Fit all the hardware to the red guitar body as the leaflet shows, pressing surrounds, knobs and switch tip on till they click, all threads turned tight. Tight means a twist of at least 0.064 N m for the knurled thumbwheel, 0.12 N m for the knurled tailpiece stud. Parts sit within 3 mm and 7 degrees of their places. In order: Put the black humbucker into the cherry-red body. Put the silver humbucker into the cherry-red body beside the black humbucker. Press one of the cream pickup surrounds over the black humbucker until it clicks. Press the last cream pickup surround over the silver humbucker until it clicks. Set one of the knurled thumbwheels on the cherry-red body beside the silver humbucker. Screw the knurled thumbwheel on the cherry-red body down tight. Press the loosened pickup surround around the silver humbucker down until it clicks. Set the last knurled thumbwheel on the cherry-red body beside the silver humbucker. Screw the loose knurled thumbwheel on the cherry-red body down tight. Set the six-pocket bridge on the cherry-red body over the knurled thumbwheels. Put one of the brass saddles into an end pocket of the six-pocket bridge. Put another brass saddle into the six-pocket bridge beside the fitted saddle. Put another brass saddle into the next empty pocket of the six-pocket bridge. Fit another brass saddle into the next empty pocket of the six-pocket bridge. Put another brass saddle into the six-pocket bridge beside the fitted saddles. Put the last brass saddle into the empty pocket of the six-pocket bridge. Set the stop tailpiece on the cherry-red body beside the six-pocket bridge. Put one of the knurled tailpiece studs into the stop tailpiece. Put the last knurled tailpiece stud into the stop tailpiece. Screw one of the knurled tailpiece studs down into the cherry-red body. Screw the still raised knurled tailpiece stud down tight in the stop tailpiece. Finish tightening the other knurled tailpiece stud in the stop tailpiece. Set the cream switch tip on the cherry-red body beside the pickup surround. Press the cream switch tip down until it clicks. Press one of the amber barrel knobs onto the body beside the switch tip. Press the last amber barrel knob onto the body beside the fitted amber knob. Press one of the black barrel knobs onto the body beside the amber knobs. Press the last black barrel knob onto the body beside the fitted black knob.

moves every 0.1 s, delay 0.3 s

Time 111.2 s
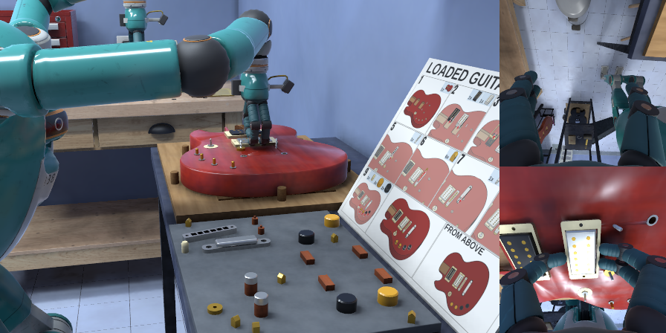C517 R497577544500600500520500402042t500470630i512529631m488529631e476530474 L422548638501600501522501402126t500575645i512426647m488426647e351510654

hold
Ri500498499
Rt500505499i500497499m500497499
hold
Rt500506498i500496499m500496499
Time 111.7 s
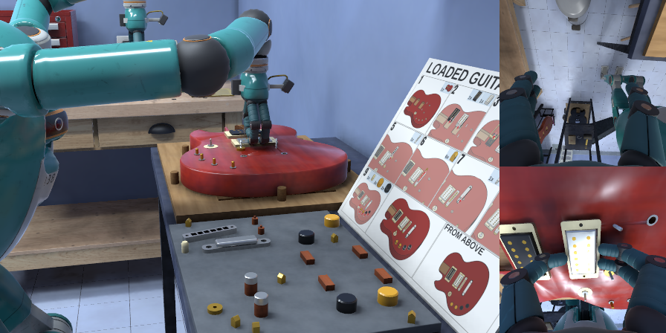C517 R497577544500600500520500402040t500471629i512528630m488528631e476530474 L422548638501600501522501402126t500575645i512426647m488426647e351510654

hold
R500502500t500507497i500495498m500495498
R500505500
R500509500
R500514500500500500500
R500517500
R500519500
R500519500
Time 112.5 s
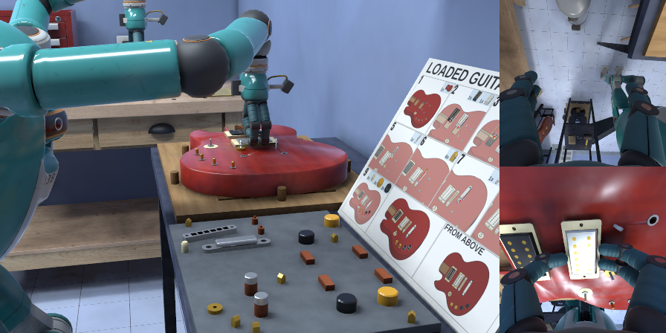C517 R497577544500600500520500402040t500471629i512528630m488529630e476530474 L421548638501600501522501402126t500575645i512426647m488426647e351509654

hold
R500514500
R500506500
R500501500
R500498500
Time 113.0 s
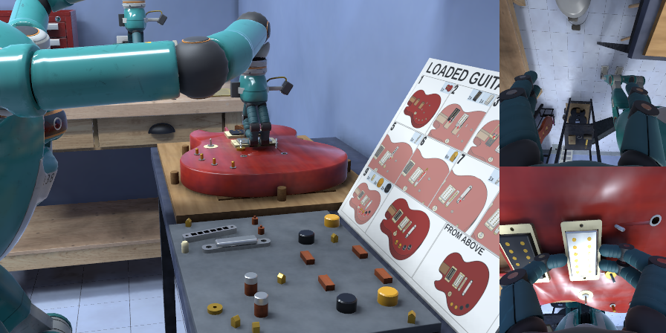C517 R497578544501600500520500402041t500471627i512529628m488529628e476531474 L421548638501600501522501402126t500575645i512426647m488426647e351509654

R500498500t500505499i500496500m500496500
hold
R500499500
hold
hold
Rt500503499i500498499m500498499
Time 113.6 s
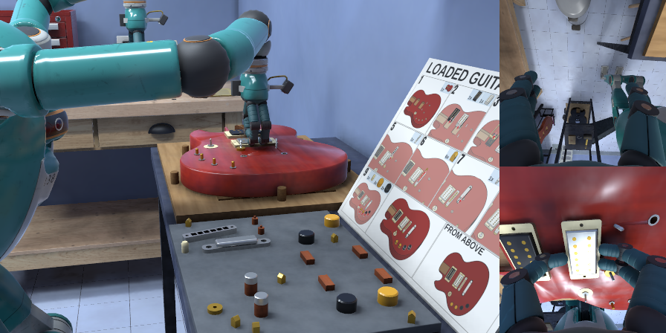C517 R497577544500600500520500402040t500471629i512528630m488528630e476530474 L422548638501600501522501402126t500575645i512426647m488426647e351510654

Rt500500499i500499500m500499500
Rt500498500i500502500m500502500
Rt500497500i500503500m500503500
Rt500495502i500504502m500504502
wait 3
R500499500
R500497500
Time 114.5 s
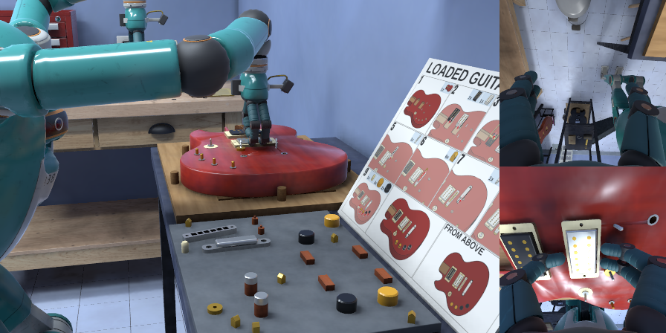C517 R497577544500600500520500402048t500467631i512532632m488532632e476530474 L422548638501600501522501402126t500575645i512426647m488426647e351509654

R500495500
R500493500
R500493500
R500494500
R500495500
hold
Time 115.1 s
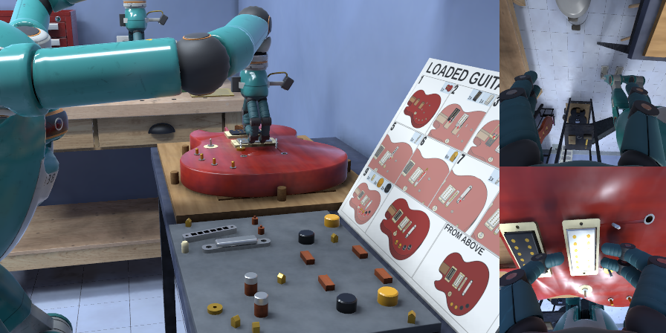C517 R497575544500600500520500402049t500466631i512532632m488532632e476529474 L422548638501600501522501402126t500575645i512426647m488426647e351510654

hold
hold
R500493498t500509499i500492499m500492499
R500486494500501500500t500502499i500499500m500499500
R499484484t500507497i500495498m500495498
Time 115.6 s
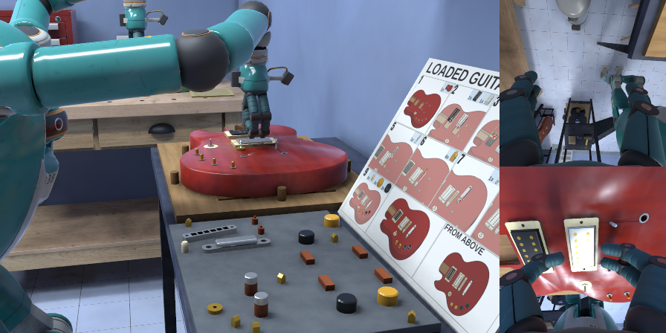C517 R497573544500600500520500402049t500466631i512532632m488532632e475528474 L422548638501600501522501402126t500575645i512426647m488426647e351510654

R497486472500502500500t500503499i500497499m500497499e500487472
R496489460500503500500t500506500i500494499m500494499e498483459
R496492451500504500500i500495500m500495500e495488449
R495496446500504501500i500495500m500495500
R495497445500505501500
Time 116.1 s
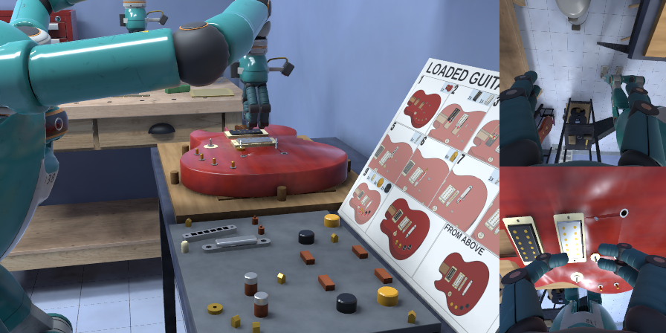C517 R497567537500600500518500402037t500473629i512527631m488527631e475524468 L422549638501600501522501402126t500575645i512426647m488426647e351510654

R495498446500505501500t500500499i500498499m500498499
R495500446500505500500t500508496i500492497m500492497
R495500446500505500500t500500499i500498499m500498499
R495501445499505501500t500505498i500495499m500495499
R495502446499505501500t500497502i500504502m500504502
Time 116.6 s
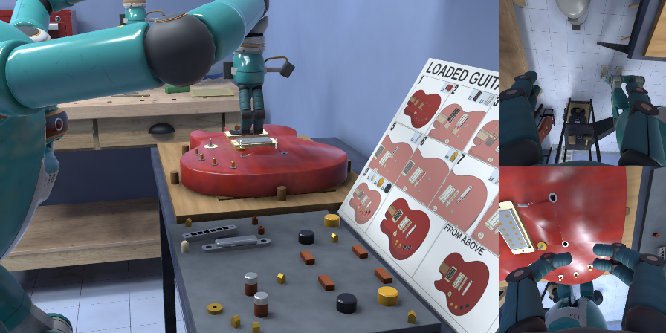C517 R494564508500600500510500400027t500477629i512521630m488521630e471521439 L422548638501600501522500402126t500575645i512426647m488426647e351510654

R495503446500506501500t500498502
R495504446500506500500e465493461
R495505446500506500500
R494507446500505500500
R494509446500505501500
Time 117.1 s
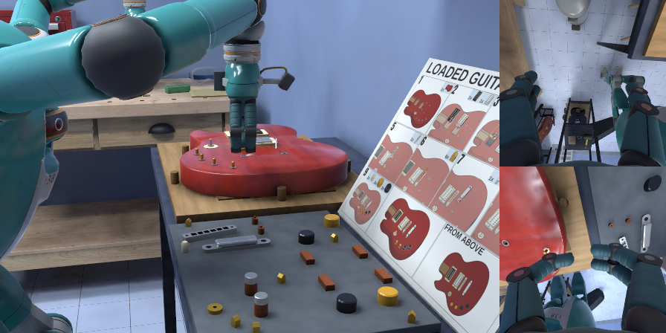C517 R491565478500600500500500400023t500479629i512519630m488519630e457520414 L422548638501600501522500402126t500575645i512426647m488426647e351510654

R495508446500506501500
R495509446499506500500
R495510446499505500500
R495510446500505500500
R494510446500505500500
